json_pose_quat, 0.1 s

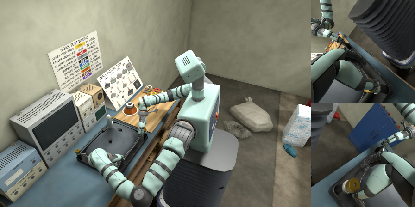R 353 63 874, 1 0 -100, -16 99 0, 53, tips 4 5 104, 20 71 106, 6 70 106. L 358 351 875, -1 0 -100, 22 98 0, 48, tips 22 -10 104, 20 -70 105, 5 -71 105. Base. Camera -98 873 1868, 32 -71 -63, -91 -41 0
{"right": {"position": [0.353, 0.063, 0.874], "rotation": [0.003, -0.081, 0.997, 0.000], "gripper": 0.053, "thumb": [0.004, 0.005, 0.104], "index": [0.020, 0.071, 0.106], "middle": [0.006, 0.070, 0.106]}, "left": {"position": [0.358, 0.351, 0.875], "rotation": [0.003, -0.110, -0.994, 0.002], "gripper": 0.048, "thumb": [0.022, -0.010, 0.104], "index": [0.020, -0.070, 0.105], "middle": [0.005, -0.071, 0.105]}, "base": [0.000, 0.000, 0.000]}

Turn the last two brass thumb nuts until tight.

{"right": {"position": [0.348, 0.063, 0.874], "rotation": [0.001, -0.080, 0.997, 0.000], "gripper": 0.041, "thumb": [0.016, 0.009, 0.105], "index": [0.020, 0.070, 0.106]}, "left": {"position": [0.364, 0.352, 0.875], "rotation": [0.001, -0.113, -0.994, 0.002], "gripper": 0.051, "thumb": [0.010, -0.007, 0.104], "middle": [0.005, -0.070, 0.105]}, "base": [0.000, 0.000, -0.001]}
